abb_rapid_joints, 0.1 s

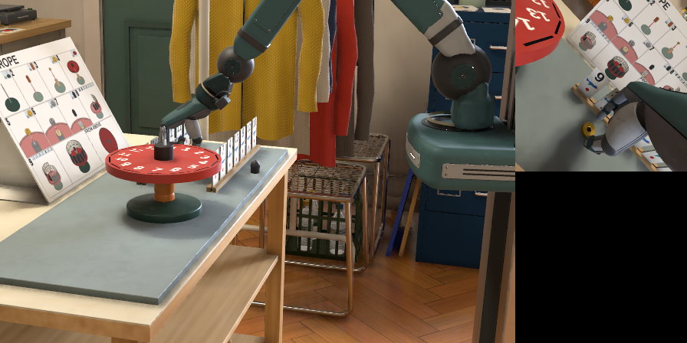R joints 5 33 112 -3 0, 623 -37 49, 0 0 -100, 100 -9 0, 20, tips 15 22 125, 15 71 125, 6 43 75. Torso joints 600. Camera 363 1689 541, 5 -96 -28, -100 -6 2
MoveAbsJ [5.3,33.1,112.2,-2.5,0.1], vmax, fine, tool0;
g_MoveTo 20.2;
Set_thumb [15.1,21.9,124.6];
Set_index [15.3,70.9,125.1];
Set_middle [6.2,43.4,74.6];
Set_torso [600.1];

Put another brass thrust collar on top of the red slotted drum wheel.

MoveAbsJ [5.3,33.7,112.3,-3.3,0.0], vmax, fine, tool0;
g_MoveTo 20.1;
Set_thumb [14.7,21.8,123.8];
Set_index [15.2,71.1,125.1];
Set_middle [6.2,43.4,74.7];
